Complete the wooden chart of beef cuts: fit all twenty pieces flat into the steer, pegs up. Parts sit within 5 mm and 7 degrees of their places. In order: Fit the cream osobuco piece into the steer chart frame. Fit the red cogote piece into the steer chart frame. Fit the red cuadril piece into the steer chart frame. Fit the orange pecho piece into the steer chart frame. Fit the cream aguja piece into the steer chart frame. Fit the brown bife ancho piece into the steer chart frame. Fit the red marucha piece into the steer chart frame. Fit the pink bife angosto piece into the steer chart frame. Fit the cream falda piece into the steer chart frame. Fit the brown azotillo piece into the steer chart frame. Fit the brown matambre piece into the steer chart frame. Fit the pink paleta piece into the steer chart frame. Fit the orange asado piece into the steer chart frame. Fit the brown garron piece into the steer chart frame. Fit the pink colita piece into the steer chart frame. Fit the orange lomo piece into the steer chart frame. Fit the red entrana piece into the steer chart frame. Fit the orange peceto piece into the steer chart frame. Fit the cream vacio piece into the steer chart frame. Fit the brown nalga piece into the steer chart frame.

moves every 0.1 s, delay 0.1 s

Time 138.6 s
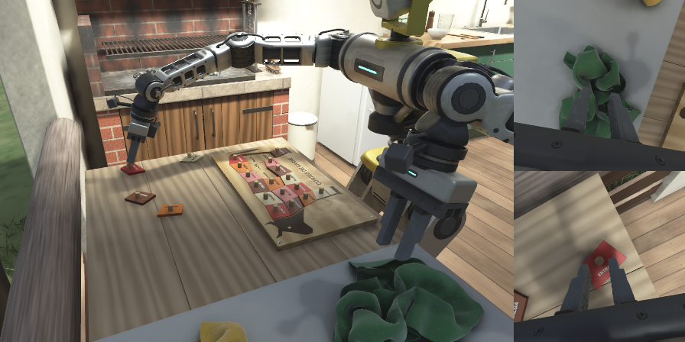C528 R411618487464593494485500599025e490549530 L548585350478597489456500590025e628558350

R495511499
R497506499
hold
hold
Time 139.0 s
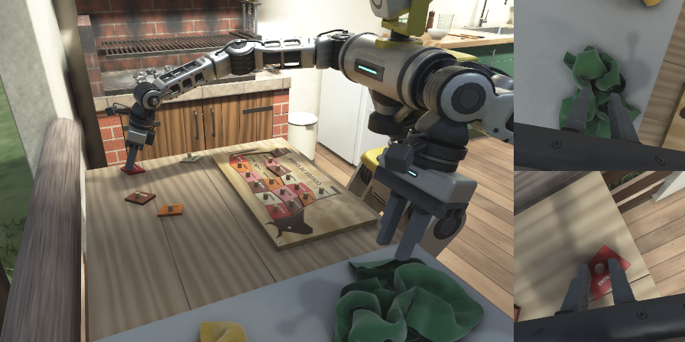C528 R410622487463593494485500599025e490553526 L548585350478597489456500590025e628558350

R500500501500500500483
hold
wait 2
R501500500500500500497
R501500500500500500497
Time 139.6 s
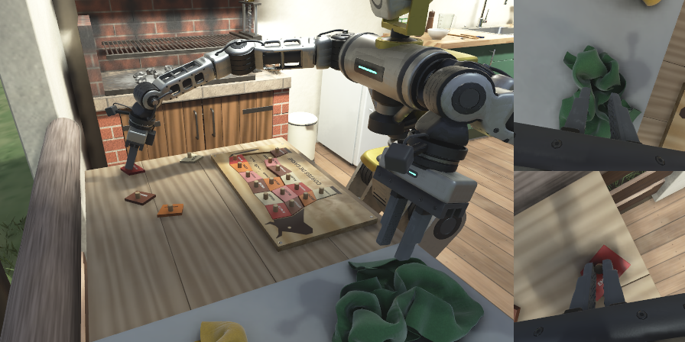C528 R410622487463593494485500599011e490553526 L549585350478597489456500590025e628558350

hold
hold
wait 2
R501489500
R505478499
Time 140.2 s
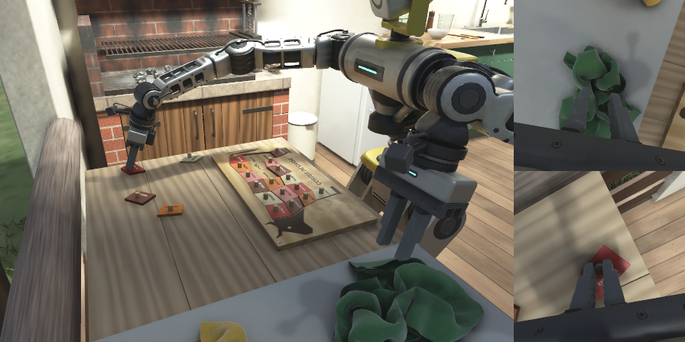C528 R410622487464593494485500599011e490553526 L548585350478597489456500590025e628558350

R516470498500501500500
R528469497501502499500
R541478496501503499500
R550490495501503498500
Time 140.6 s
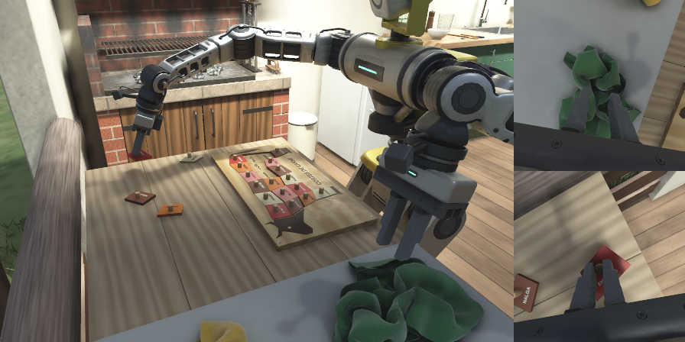C528 R419609486463593496487499599011e490543534 L548585350478597489456500590025e628558350

R553498494502503498500e507481519
R553500494502504498500
R554501494501504497500
R554501494501504497500
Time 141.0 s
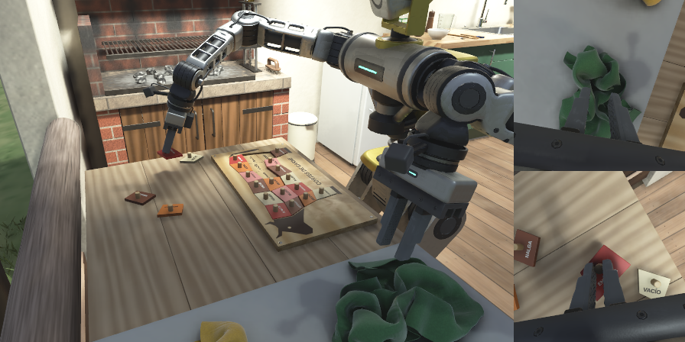C528 R442608483465594499492498600011e493535543 L549585350478597489456500590025e628557350

R554501494502504498500
R554501494502504498500e502491499
R554501494501503497500e501492495
R554500493501503497500e500493493
